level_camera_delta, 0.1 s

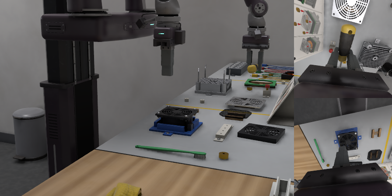R 57 174 1058, 0 100 0, 40 0 92, 0. L 415 225 1461, 0 100 0, -92 0 40, 29. Base. Camera 1163, 0 23 97, 100 0 0

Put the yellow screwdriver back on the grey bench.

R499500500500500500500 L499499500500500500490 B523550499
